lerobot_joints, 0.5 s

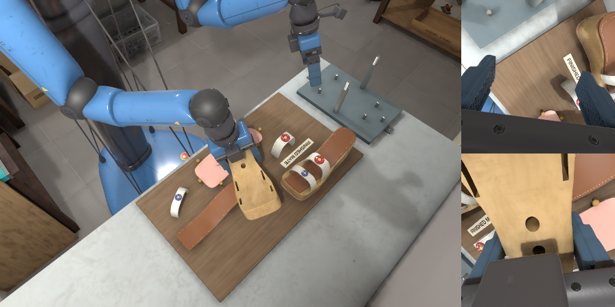R joints -20 9 100 5 -90 59, 522 -34 117, 28 19 -94, -58 -75 -32, 68. L joints 8 9 114 0 -103 -149, 532 279 191, 34 5 -94, 60 -78 18, 94. Torso joints 747. Camera 725 -377 809, -30 43 -85, 81 58 1
{"right_j1.pos": -20.0, "right_j2.pos": 8.9, "right_j3.pos": 100.2, "right_j4.pos": 5.1, "right_j5.pos": -90.0, "right_j6.pos": 59.3, "right_grip.pos": 73, "left_j1.pos": 8.0, "left_j2.pos": 9.0, "left_j3.pos": 114.1, "left_j4.pos": 0.1, "left_j5.pos": -103.1, "left_j6.pos": -148.8, "left_grip.pos": 100, "t1.pos": 747.0}

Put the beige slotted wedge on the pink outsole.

{"right_j1.pos": -25.4, "right_j2.pos": 8.4, "right_j3.pos": 99.1, "right_j4.pos": 10.2, "right_j5.pos": -90.7, "right_j6.pos": 100.3, "right_grip.pos": 62, "left_j1.pos": 8.1, "left_j2.pos": 9.0, "left_j3.pos": 114.1, "left_j4.pos": 0.1, "left_j5.pos": -103.1, "left_j6.pos": -148.9, "left_grip.pos": 100, "t1.pos": 747.0}
